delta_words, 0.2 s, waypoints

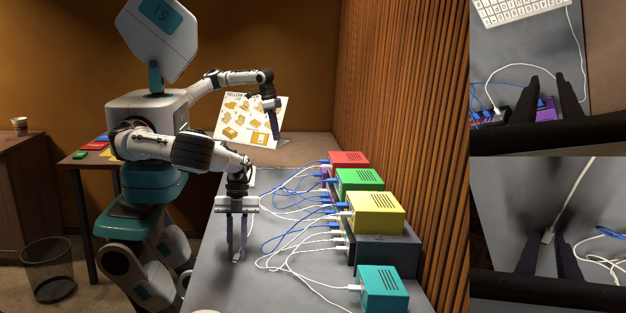R -5 618 905, -2 91 -41, 100 0 -5, 25. L 173 446 1518, 21 98 -4, 19 0 98, 30. Base. Camera 634, -1 33 94, 100 2 0

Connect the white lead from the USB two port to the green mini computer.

R right 0 tipaway 0 close 25 L right 0 B500500500
